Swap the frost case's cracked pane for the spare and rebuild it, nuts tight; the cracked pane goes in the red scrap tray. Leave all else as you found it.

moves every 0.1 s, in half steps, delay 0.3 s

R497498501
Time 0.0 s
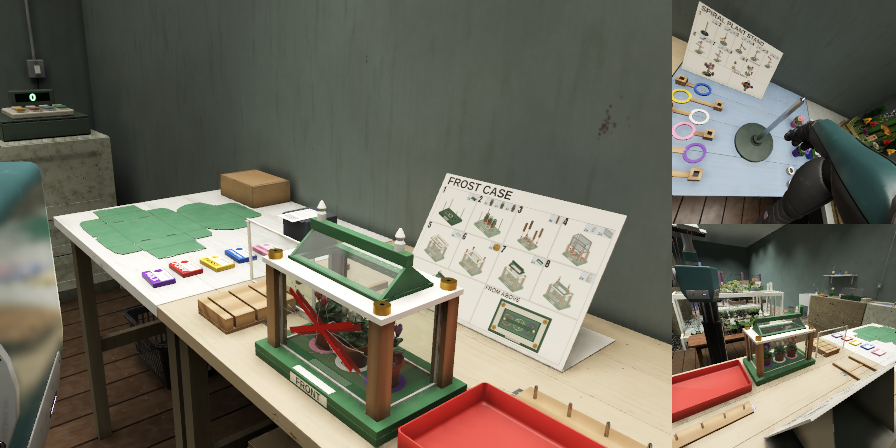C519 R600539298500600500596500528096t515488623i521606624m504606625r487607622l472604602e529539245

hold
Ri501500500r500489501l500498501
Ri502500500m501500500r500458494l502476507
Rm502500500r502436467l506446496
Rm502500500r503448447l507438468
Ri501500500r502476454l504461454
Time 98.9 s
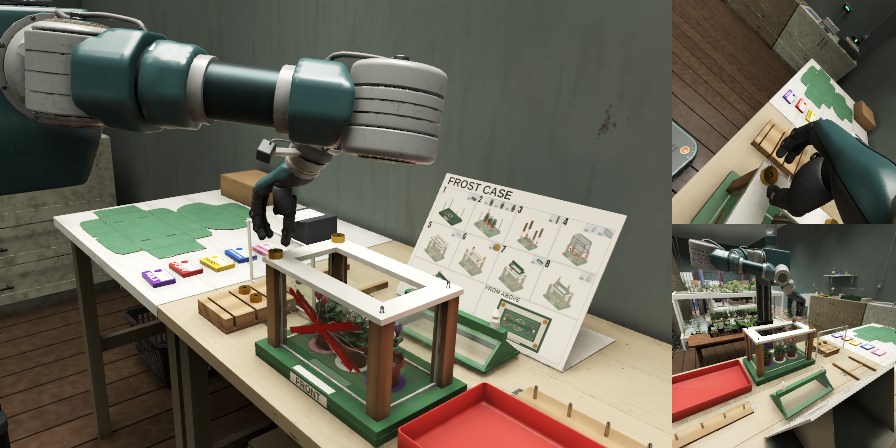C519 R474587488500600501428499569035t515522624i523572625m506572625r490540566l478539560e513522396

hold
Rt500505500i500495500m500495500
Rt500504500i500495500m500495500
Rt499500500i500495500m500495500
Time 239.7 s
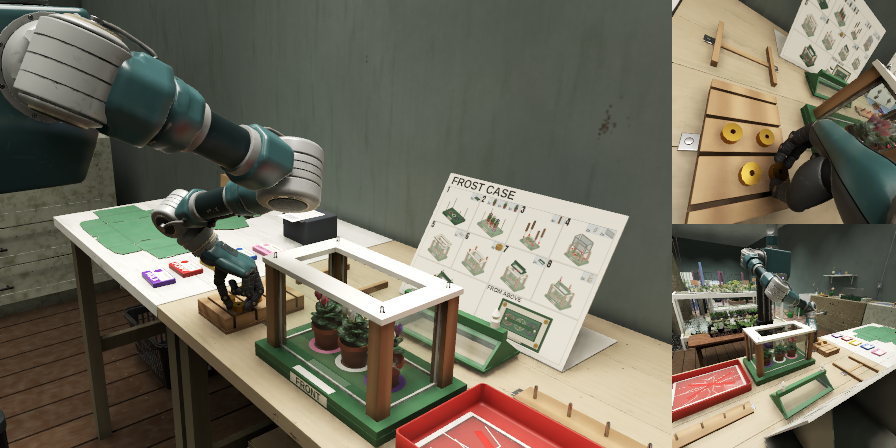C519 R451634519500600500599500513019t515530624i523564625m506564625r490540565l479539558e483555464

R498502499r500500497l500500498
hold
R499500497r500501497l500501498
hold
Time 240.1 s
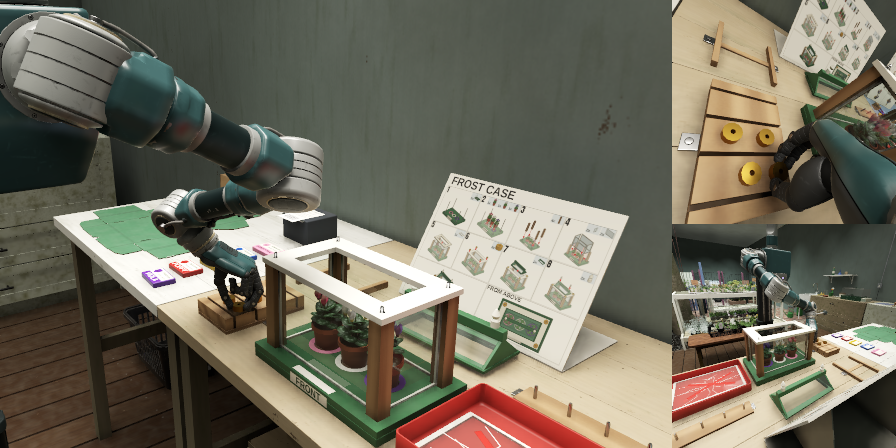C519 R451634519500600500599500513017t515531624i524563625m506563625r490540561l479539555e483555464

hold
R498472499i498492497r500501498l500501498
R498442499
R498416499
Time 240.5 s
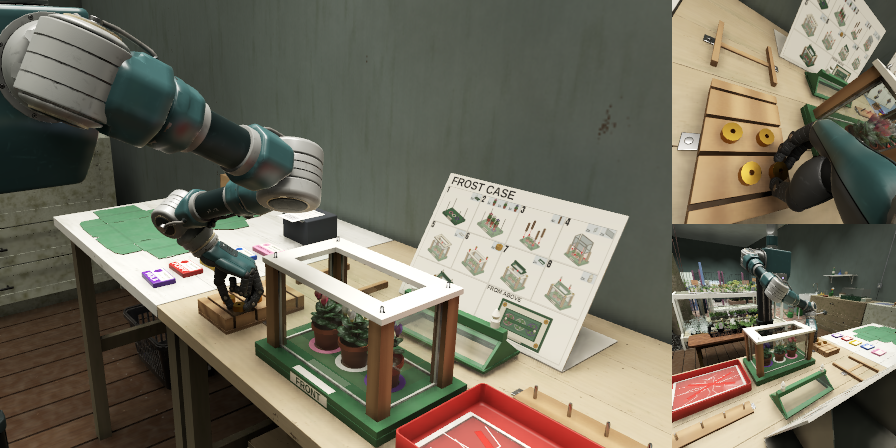C519 R451634519500600500599500513017t515531624i524563625m506563625r490541558l479540553e483555464

R496402499t501515495i499492498r499501499l500501499e525434515
R496396501e523422518
R496398501e519412519
R499400496500498500500e518396516
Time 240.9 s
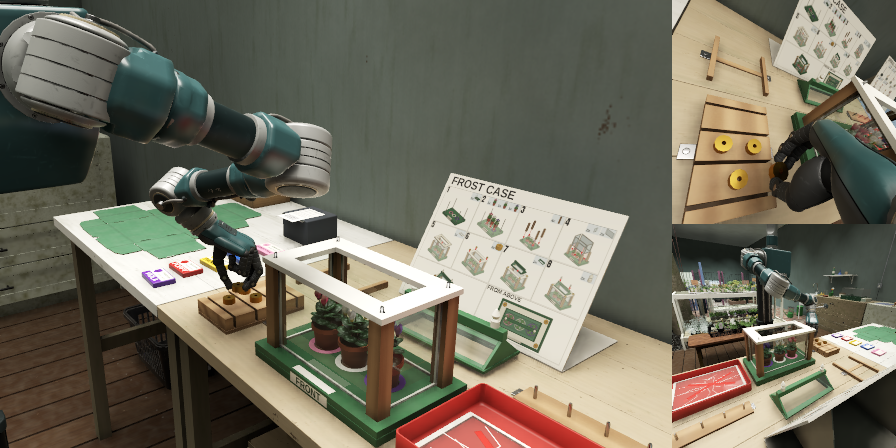C519 R451620519500600500599500513017t516531624i523563625m505563625r490541556l478541551e486549465

R506402487500492500500e523398501
R522416465500478500500e544418464
R537436445500464500500
R551464429498454499500
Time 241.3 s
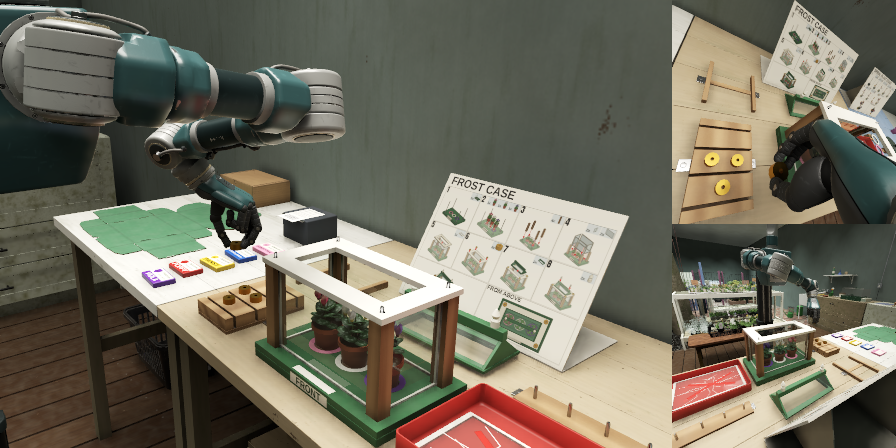C519 R451598518500600500599500515017t516531624i524563625m505563625r490542556l478542551e490530469

R556488420498446499500
R558498416500444500500
R554502419500446500500e554480339
R543508434498458499500t500515496r500501500e534498360
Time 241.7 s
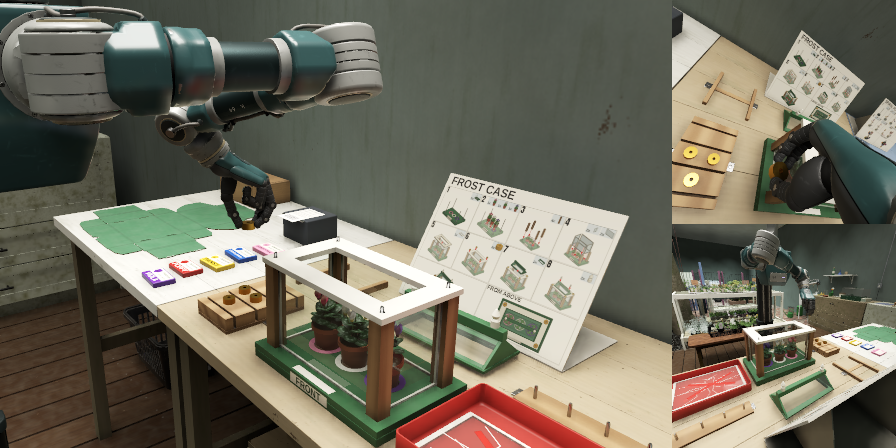C519 R461587506500600500591500542017t516531624i524563625m505563625r490542556l478542551e502514456

R530514455498470499500e518502394
R513510479501484498500e506500445
R501502496501494498500
hold
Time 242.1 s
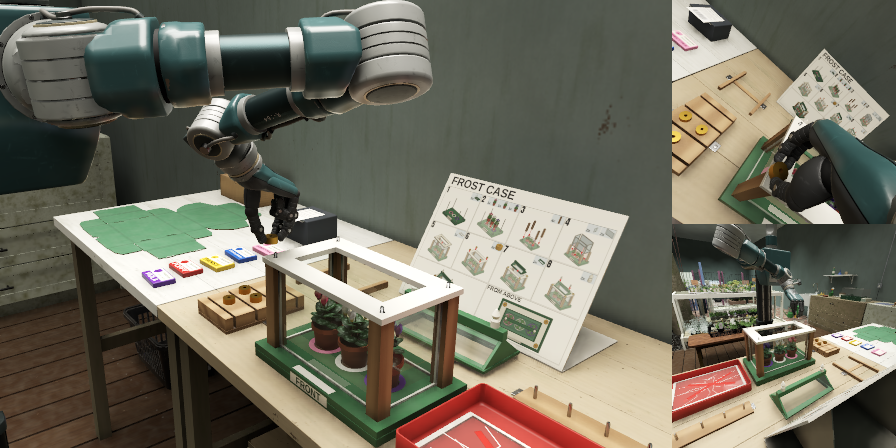C519 R472588489500600500570500571017t515531624i524563625m505563625r490542556l478542551e513509425

R497500501
hold
hold
R497500497
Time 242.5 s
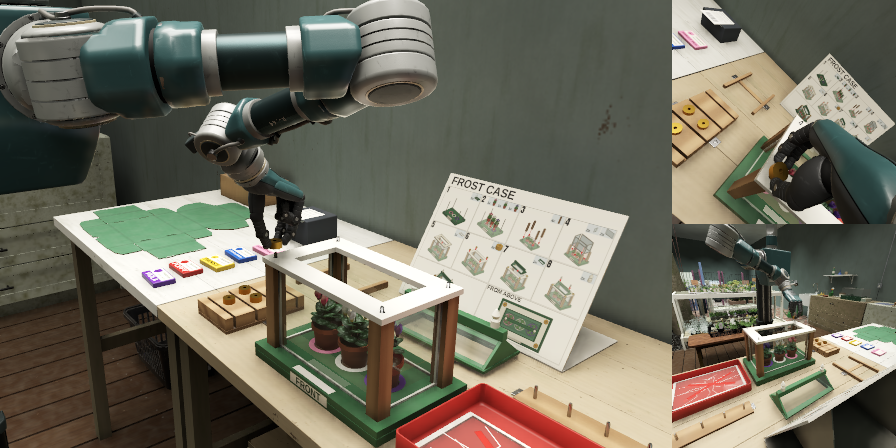C519 R473589488500600500566500575017t515531624i524563625m505563625r490543556l478542550e514509418

R499504497
R498508499
R497508501
R496506501
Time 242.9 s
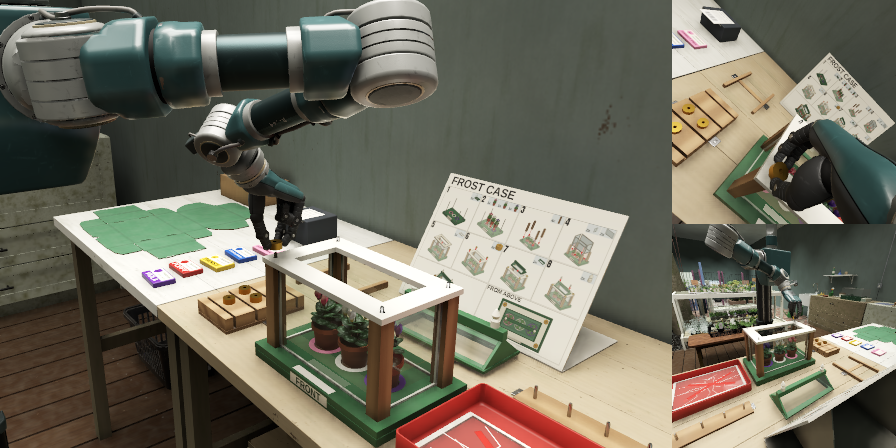C519 R473589488500600500566500575017t515531624i524563625m505563625r490543556l478542550e514509418

R496506501
R496506499
R498506499
hold
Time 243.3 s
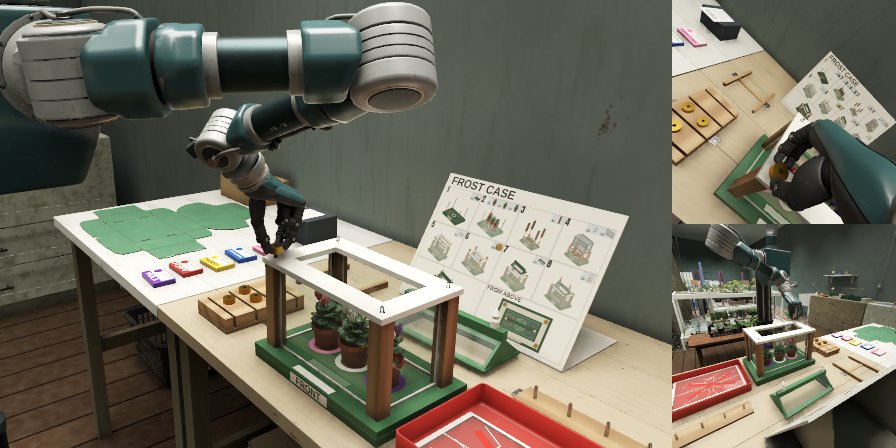C519 R473591488500600500566500575017t515531624i524563625m505563625r490543556l478542550e514510418

R496502499
R496500499
hold
Ri498490497m501492497
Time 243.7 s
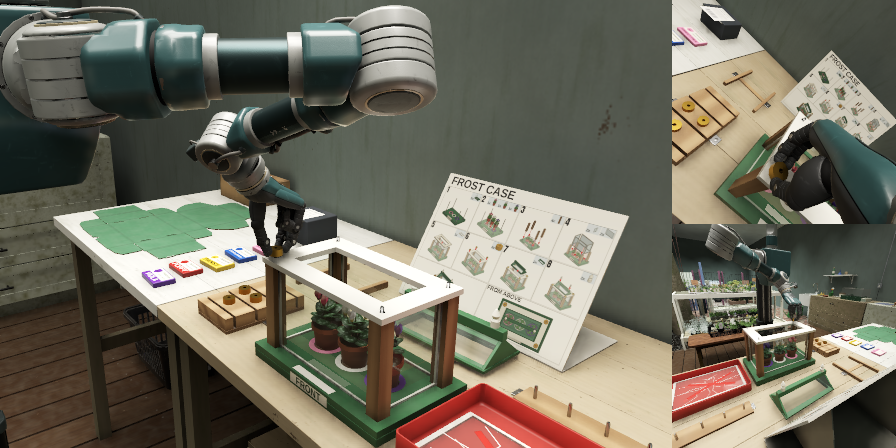C519 R473592488500600500566500575017t515531624i524563625m505563625r490543556l478542550e514511418

hold
R496498499500508500500
R496498499499548502500t500513496i498491497m500493497
R498500499499592502500t499512496i498492497
R496500501500612500500t499511496e477540606
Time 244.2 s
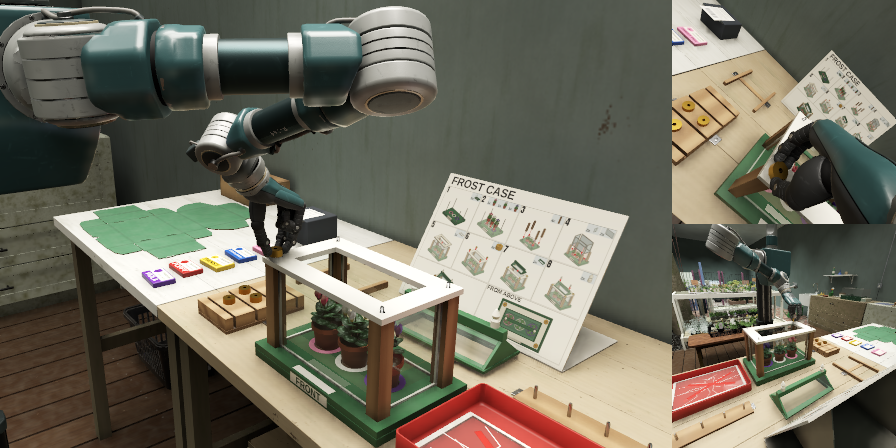C519 R473592488500600500566500575017t515531624i524563625m506563625r490543556l478542550e514511418

R496500499500614500500t499509497i499493498m500495498e467496611
R496500499500614500500t501510497
R495500496498614499500t501511497
R495498496499614502500t502511497
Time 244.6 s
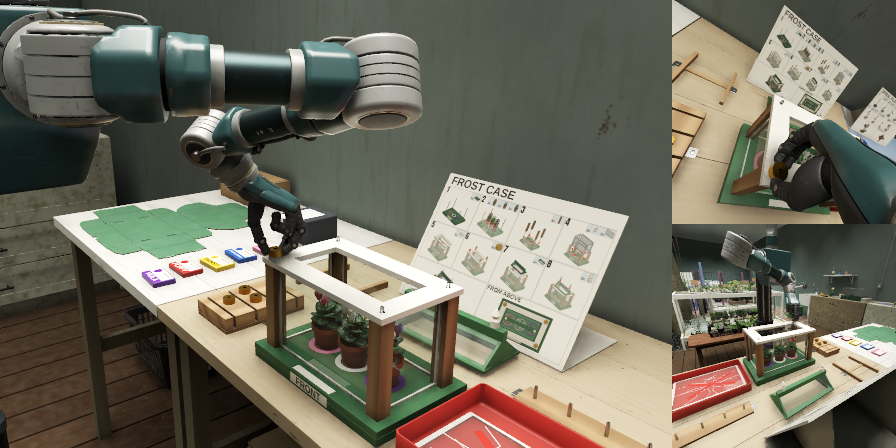C519 R473592488499600500596501528018t514531624i524563625m507563625r490543556l478542550e511518433

R497500497500614500500
R497500497500614500500
R495500496502614501500e495404528
R497500497502616501500
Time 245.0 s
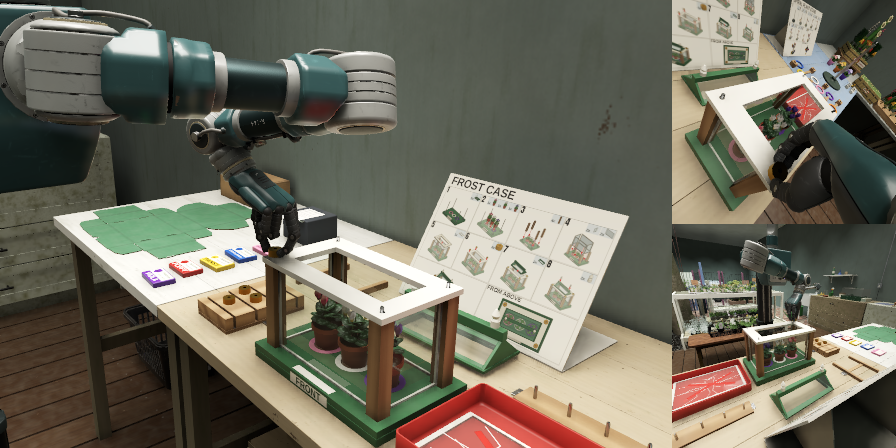C519 R474592488500600500584500445018t515530624i524563625m507563625r490543556l478542550e507524446

R501496498502618501500m499499500
R499500496501614503500
R499500496501614503500
R497500495502616501500t505513497i499496498
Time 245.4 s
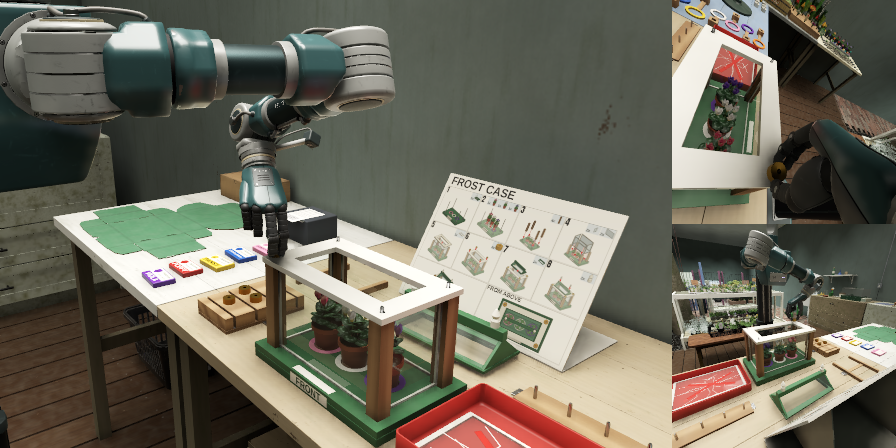C519 R473592488501600500513500401018t513529624i524562625m507561624r490543556l478542550e506515449

R497500495502616501500e525468426
R497500495502614501500i499497499
R497500495503616499500t507514497
R498500493502616501500
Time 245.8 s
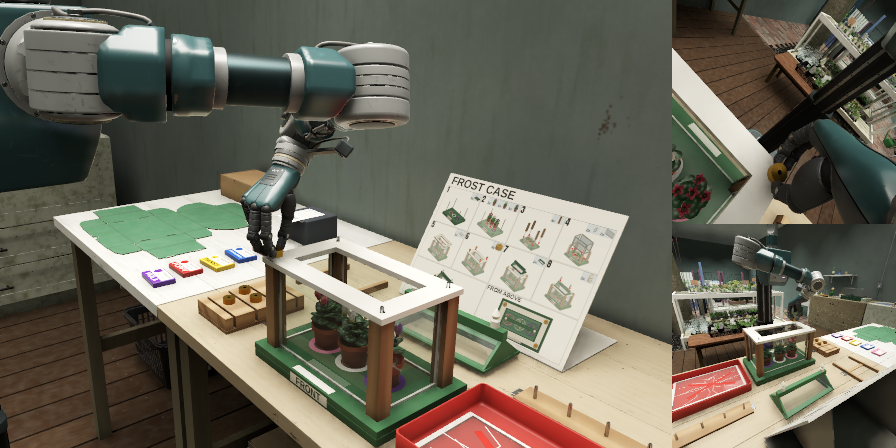C519 R473592488500600500433500426018t512528624i523561625m506561624r490543556l478542550e511520436

R498500493502614501500
R496500494503606499500m500497499
R496502494503600499500i499495498e496468431
R493500496502570501500t504505499i500497499m500498499
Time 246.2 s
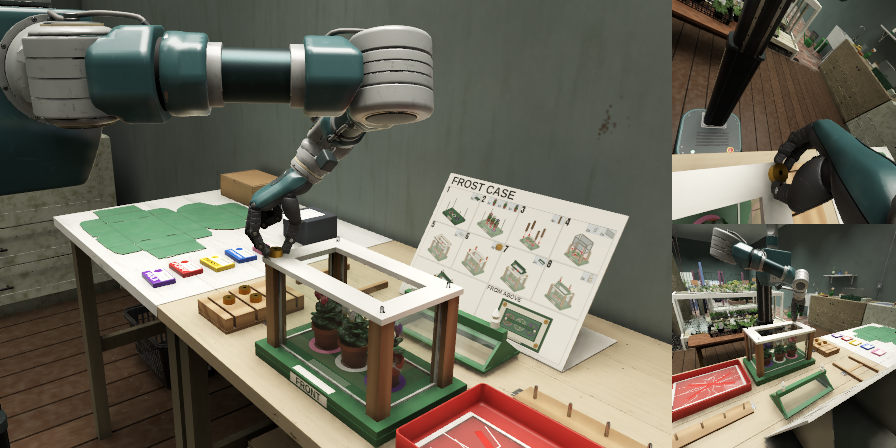C519 R473592488500600500400500503018t512529624i523562625m506562625r490543556l478542550e514515417

R493500496t500499500i500499500m500499500
R493500496501478498500t500498500i500501500m500501500e501528503
R495498496501430498500t500498500m500501500e504548527
R497500497500400500500t501498500i500502500m500502499
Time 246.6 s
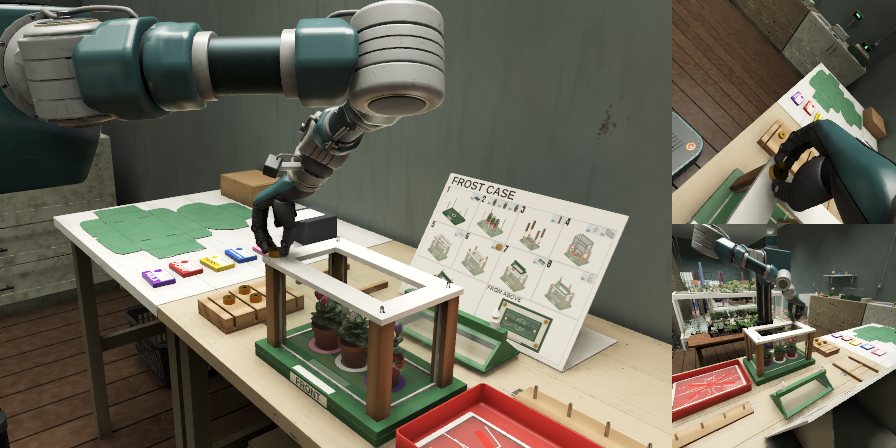C519 R474592488500600500425500566018t512530624i523563625m506563625r490543556l478542550e514510403

R496498499500388500500t500496500i500503500m500502499
R497496503500386500500t502496500i500504500m500504499r500499502l500499501
R497498503500386500500t502497500i500504500r500498506l501498505
R497500501499386497500t503499500m501503500r500499505l501497505e483494602
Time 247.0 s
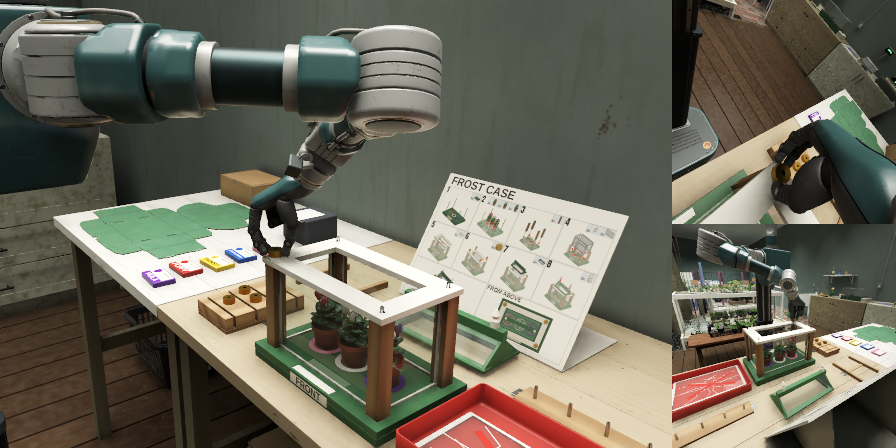C519 R473593487500600500405500530023t512528624i523564625m506566626r490543556l478542550e514516409

R498500499499386497500r500499503l501498506e477478600
R497498501499386497500r500498503l500500503
R497498501501384498500r500498504l500500503
R500500500501384496500e475480561
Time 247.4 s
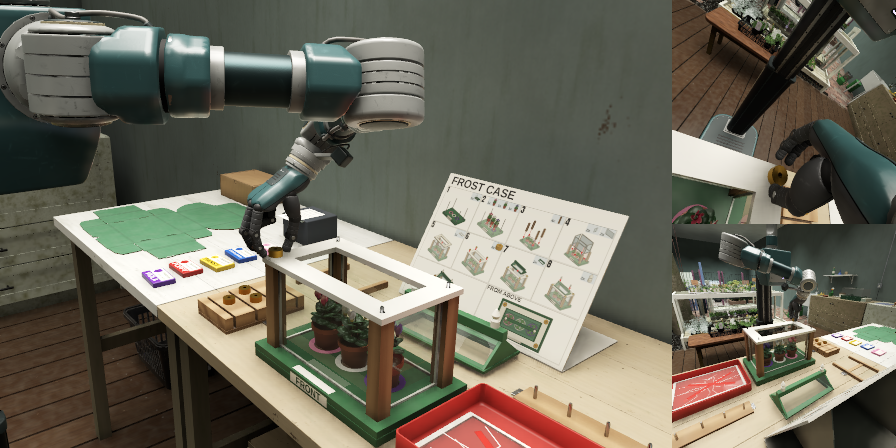C519 R473592487499600500415499448031t514523624i523569625m506570625r490541561l478540554e512518430

R500500500501386496500
R498500499499386497500r500501501l501500501
R498500499499386497500r500501501
R499498502501386498500e489464515
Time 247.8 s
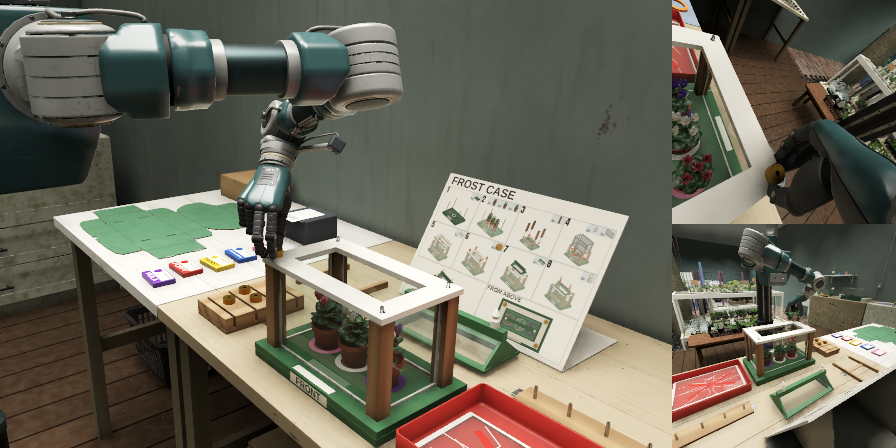C519 R473592487499600500484500401032t515523624i523569625m507570625r490539564l478539558e507513446

R497498501501386498500
R497498501501388498500
R497498501501388498500
R497500501499388497500e515468463
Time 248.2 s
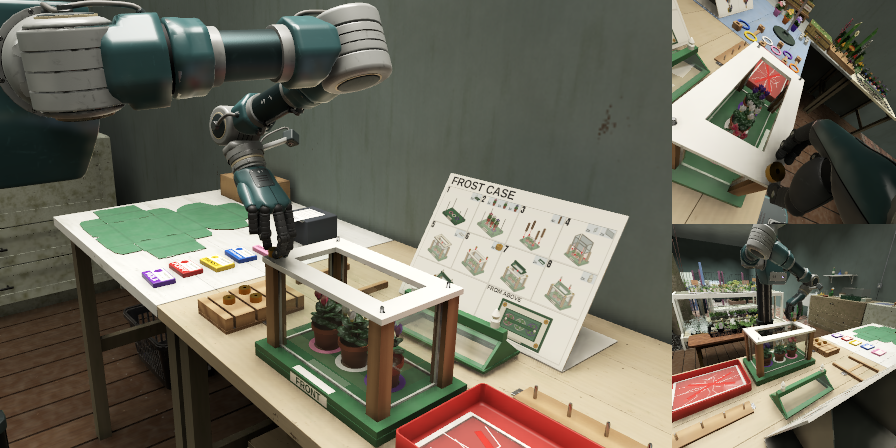C519 R473592487499600500565500424031t515523624i523569625m507570625r490540566l479539559e503507453

R497500501499386497500
R497500501500386500500e524474422
R497500501500388500500t500504499i500499500m500499500e539504382
R498500499501410498500t500501500e537518384
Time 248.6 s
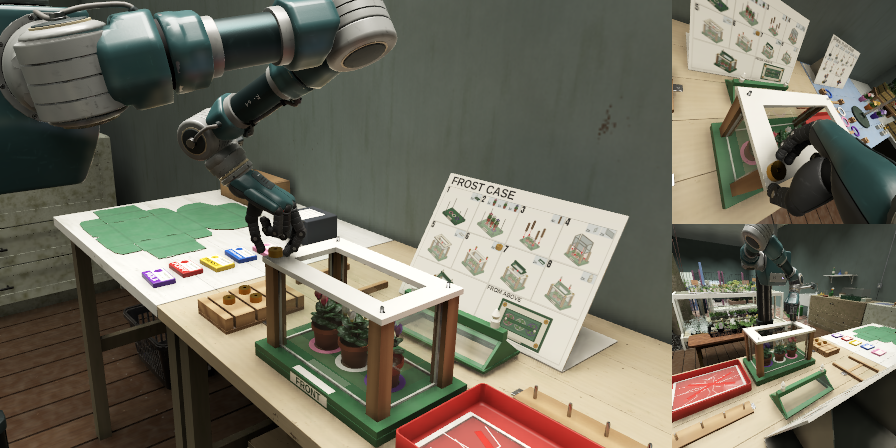C519 R474592487500600500600500499031t515523624i523569625m507570625r490540566l479539559e504500448

R501500498501454498500t500504500i501496500m500496500e519518430
Rm500496501
Rt500503500i500501500
Rt500503500m500496500
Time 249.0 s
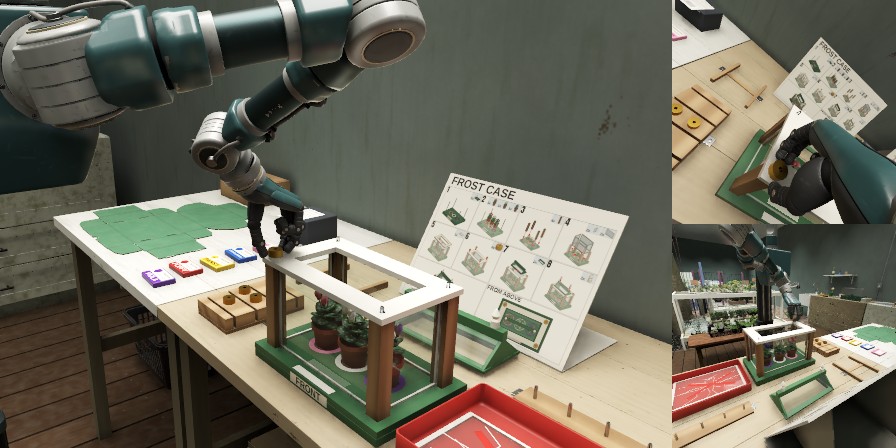C519 R473592487500600500571500571029t515525624i523569625m507569625r490540566l479539559e511498428

Rt500503500m500494500
Rt500503500
Rt500502500i500499500m500499499
Rt500506498i500496499m499497497r500500498l500500499
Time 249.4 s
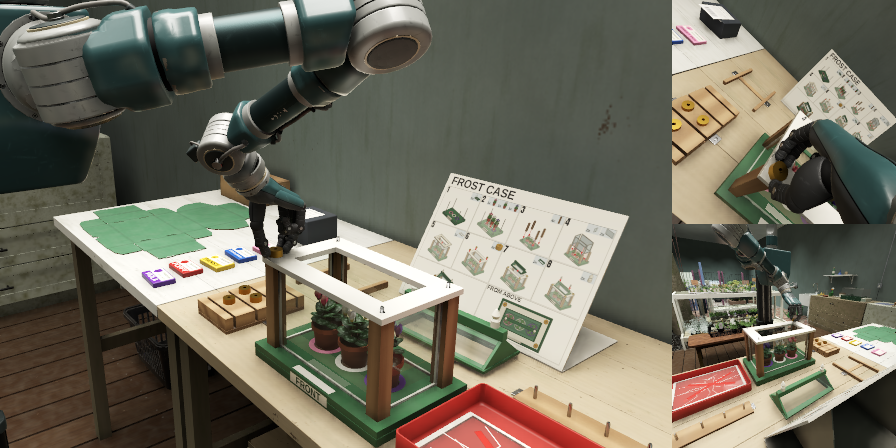C519 R473592488500600500567500575024t515528624i524568625m507565626r490540566l479539559e512499426

Rt500511497i500494499m499495497r500500497l500500497e504512489
R496500501500506500500e506526489
R498500499500542500500m500493498r500500497e501544523
R497500501500584500500t500505499i499499500m500494498r500500497l501501498
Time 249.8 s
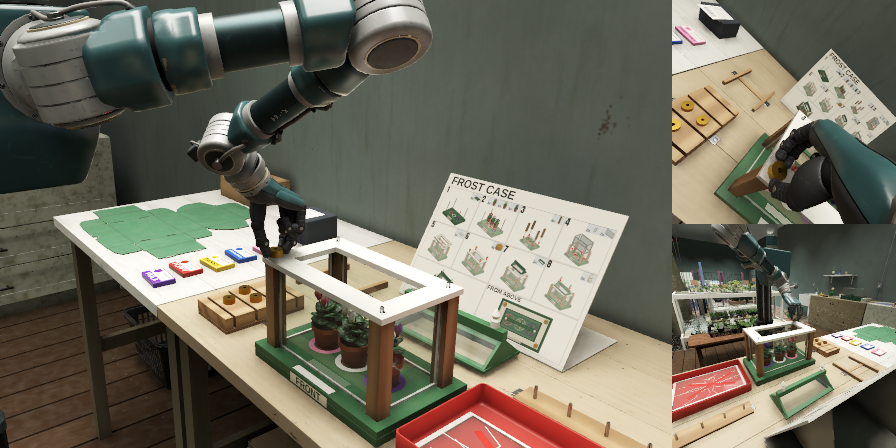C519 R474592487500600500567500574022t516529624i523568625m507564625r490540565l479539559e512500425

R497500501500606500500l501501498e480542590
R497500501500612500500t500507498r500500497l501501498e477538583
R496500499500614500500t500509497i500498499l500500498
R496500499500614500500t501510497m500494498r500501497l500500498
